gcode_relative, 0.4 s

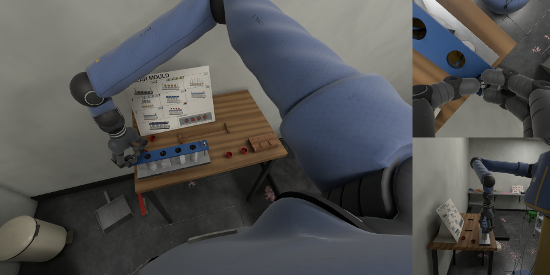R 594 103 121, 1 0 -100, -48 88 -1, 3, tips 0 -14 158, 15 11 160, -15 13 160. Head -22 53. Camera 127 -32 785, 55 -23 -81, -38 -92 0

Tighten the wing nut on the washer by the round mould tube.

G91 G1 X-0.7 Y-0.8 Z0.1 A-0.2 B0.3 C-25.8 S0.0
M100 (middle) 0.0 -0.9 -0.4
